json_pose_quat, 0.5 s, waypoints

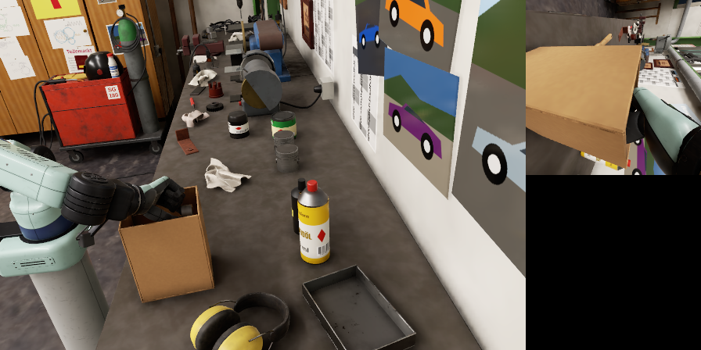R 473 -273 158, 74 9 -67, -12 99 0, 7, tips 17 32 124, 17 62 126, 7 45 63, -10 43 56, -22 42 51. Camera 637 -1025 664, 1 87 -49, 99 -6 -9
{"arm": {"position": [0.473, -0.273, 0.158], "rotation": [0.405, -0.054, 0.912, 0.024], "gripper": 0.007, "thumb": [0.017, 0.032, 0.124], "index": [0.017, 0.062, 0.126], "middle": [0.007, 0.045, 0.063], "ring": [-0.010, 0.043, 0.056], "little": [-0.022, 0.042, 0.051]}}

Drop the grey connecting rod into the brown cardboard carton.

{"arm": {"rotation": [0.404, -0.054, 0.913, 0.024], "gripper": 0.030, "thumb": [0.015, 0.016, 0.124], "index": [0.016, 0.077, 0.126], "middle": [0.007, 0.044, 0.073], "ring": [-0.010, 0.040, 0.062], "little": [-0.022, 0.039, 0.056]}}
